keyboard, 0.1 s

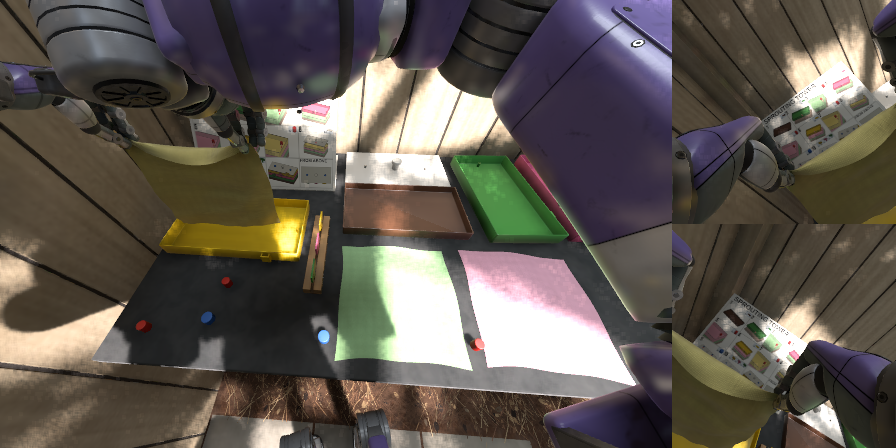R -151 200 339, 1 97 25, 7 -25 97, 0, tips 15 36 126, 21 51 126, 3 50 127, -13 47 122. L -356 202 353, 1 97 25, -8 25 -96, 0, tips 15 -37 125, 22 -50 125, 4 -48 126, -13 -47 122. Base. Camera 482, 0 78 63, 100 0 0

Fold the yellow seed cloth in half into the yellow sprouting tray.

R> r1 L> r1
